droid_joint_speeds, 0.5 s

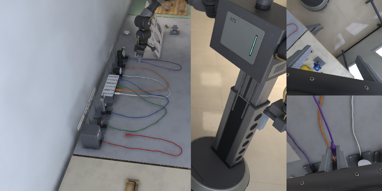R joints 61 84 -100 103 -47 -17 143, 330 -592 938, 11 -9 -99, 63 78 0, 11. L joints -18 134 21 114 -68 36 136, 415 453 1332, 0 0 -100, 0 100 0, 110. Torso joints 919. Camera 993 658 1956, -35 -63 -69, -87 49 0

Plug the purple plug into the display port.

[0.20, -0.51, 0.06, -0.18, -0.33, -0.05, 0.32, 1.00, 0.01, -0.01, 0.00, 0.01, 0.00, -0.01, 0.00, 0.00, 0.002]
